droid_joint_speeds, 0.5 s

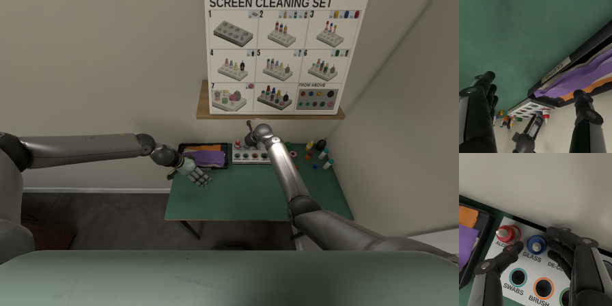R joints 27 -1 -9 64 -20 -61 94, 713 -100 60, 45 18 -87, 42 -91 3, 39, tips 0 -29 145, 23 27 146, 0 28 147, -23 27 147. L joints 76 49 -112 104 -33 -11 -13, 517 150 94, 23 -39 -89, 85 52 -1, 126, tips 0 75 145, 23 -74 147, 0 -74 147, -23 -74 147. Torso joints 867. Base. Head 0 54. Camera 129 1 783, 58 0 -81, 0 -100 0

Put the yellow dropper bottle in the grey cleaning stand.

[-0.05, -0.01, 0.05, 0.15, -0.05, -0.11, 0.01, 0.69, 0.000, 0.000, 0.000, 0.000, 0.003, 0.001, 0.000, 0.000, 0.000, 0.000, 0.000, 0.000, 0.00, 0.00, 0.00, 0.00, 0.00, 0.00, 0.00, 0.00, 0.000, 0.000, 0.000, 0.000, 0.000, 0.000, 0.000, 0.000, 0.000, 0.000, 0.000, 0.000, 0.000, 0.000, 0.000, 0.000, 0.00, 0.00]
